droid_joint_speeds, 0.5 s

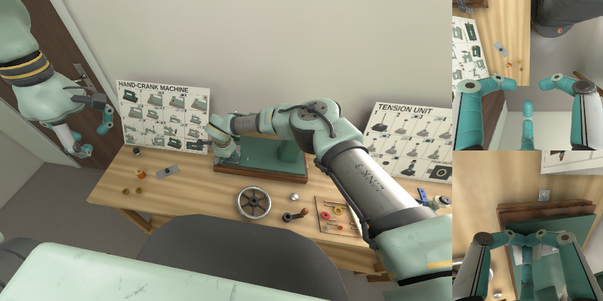R joints 83 -10 -121 64 -119 70 -87, 548 93 67, 24 -4 -97, 83 -50 23, 4, tips 0 -11 131, 6 0 130, -12 6 133. L joints 134 75 -107 132 -110 127 -136, 305 351 396, 0 1 -100, -86 -51 0, 40, tips 0 28 133, 24 -14 133, -24 -14 133. Torso joints 463. Base. Head 10 52. Camera 100 16 692, 61 10 -79, 17 -99 0

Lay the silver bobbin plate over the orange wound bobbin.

[-0.01, -0.01, 0.00, -0.02, 0.00, -0.01, 0.00, 1.00, 0.000, 0.000, 0.000, -0.002, 0.002, 0.000, 0.000, 0.000, 0.000, 0.00, 0.00, 0.00, 0.00, 0.00, 0.00, 0.00, 0.72, 0.000, 0.000, 0.000, 0.000, 0.000, 0.000, 0.000, 0.000, 0.000, 0.000, 0.000, 0.000, 0.000, 0.00, 0.00]
